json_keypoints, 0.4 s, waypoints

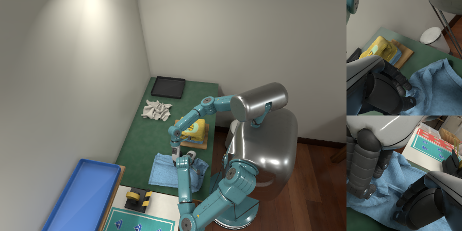R 405 110 21, -27 -6 -96, -9 100 -4, 8, tips 15 35 124, 21 58 125, 4 58 125. L 334 102 60, 0 0 -100, -7 100 0, 14, tips 15 -32 124, 21 -61 126, 4 -61 125. Base. Camera 168 592 1195, 30 -54 -78, -90 -42 -5
{"right": {"points": [437.0, 117.6, 136.0, 405.8, 96.0, 21.3, 403.3, 124.3, 20.2], "thumb": [15.3, 34.7, 123.6], "index": [21.0, 57.9, 125.1], "middle": [4.0, 58.3, 124.7]}, "left": {"points": [334.7, 102.0, 179.9, 333.0, 119.0, 60.0, 335.5, 85.2, 59.9], "thumb": [15.2, -32.4, 124.5], "index": [21.2, -61.1, 125.6], "middle": [3.9, -61.4, 124.9]}, "base": [0.0, 0.0, 0.000]}

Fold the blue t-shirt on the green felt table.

{"right": {"points": [436.9, 117.0, 132.9, 405.1, 98.7, 18.2, 403.3, 119.7, 17.3], "thumb": [15.7, 39.0, 122.7], "index": [21.0, 53.5, 124.0], "middle": [4.0, 57.5, 124.8]}, "left": {"points": [335.4, 101.8, 159.6, 333.9, 118.6, 39.6, 336.5, 84.9, 39.6], "thumb": [15.4, -32.5, 124.5], "index": [21.2, -61.1, 125.8], "middle": [3.9, -61.1, 124.8]}, "base": [-0.2, 0.0, 0.000]}
